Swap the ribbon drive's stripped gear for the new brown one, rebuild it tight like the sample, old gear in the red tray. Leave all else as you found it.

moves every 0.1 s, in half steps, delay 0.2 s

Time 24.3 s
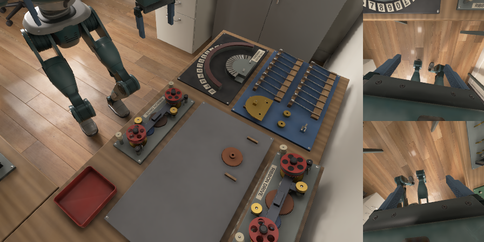C554 R396591387501600500427500432110e322548375 L484611426500600500426500433110e501568498

hold
B502499501
B509496503
B518492507
B528488510
B536485513
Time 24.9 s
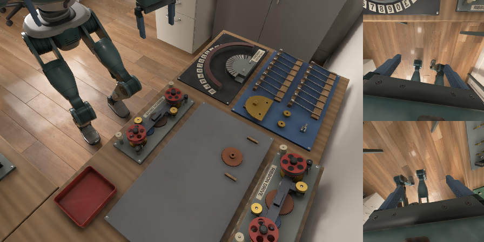C554 R397590385501600500427500432110e323548373 L485610424500600500426500433110e501568497

B544482515
B550479518
B555477520
B559475522
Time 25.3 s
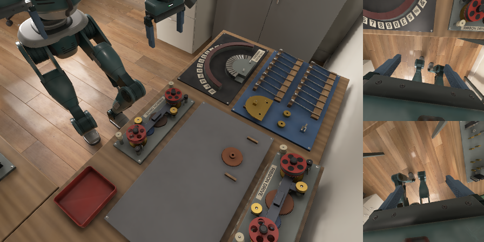C554 R410591366501600500430500428110e337548350 L496611410500600500429500429110e508568483

B562474522
B563474523
B564474523
B562475522
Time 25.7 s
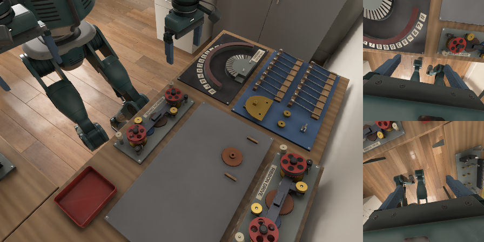C554 R425591345501600500435500424110e351548328 L509611393500600500434500425110e515568469

B559475521
B554477520
B550479519
B544482516
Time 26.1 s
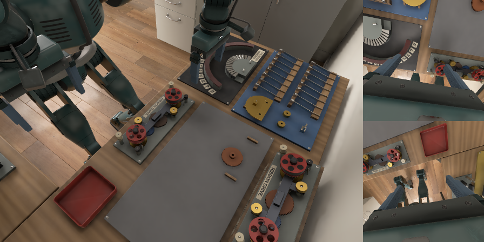C554 R445591322500600500440500420110e372548299 L525611375500600500439500421110e527568451

B536485513
B528488510
B519492507
B510496504
